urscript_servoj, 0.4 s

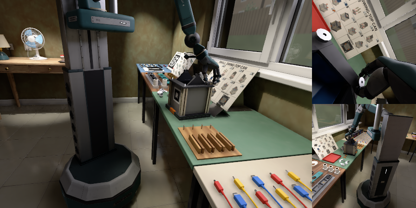R joints -40 66 92 -18 -29, 536 397 902, 29 -15 -95, 45 89 0, 26, tips 15 23 124, 24 63 125, 7 63 126. Torso joints 829. Base. Camera 959 -397 1095, -67 64 -36, 67 74 5
servoj([-0.7004, 1.1486, 1.5988, -0.3184, -0.5117])
rq_move(186)
set_thumb([0.015, 0.023, 0.124])
set_index([0.024, 0.063, 0.125])
set_middle([0.007, 0.063, 0.126])
set_torso([0.829])
set_base([0.000, 0.000, 0.0000])

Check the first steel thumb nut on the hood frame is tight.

servoj([-0.6990, 1.1478, 1.5991, -0.3173, -0.4914])
rq_move(246)
set_thumb([0.019, 0.063, 0.108])
set_index([0.022, 0.046, 0.118])
set_middle([0.005, 0.046, 0.117])
set_base([0.000, 0.000, -0.0001])
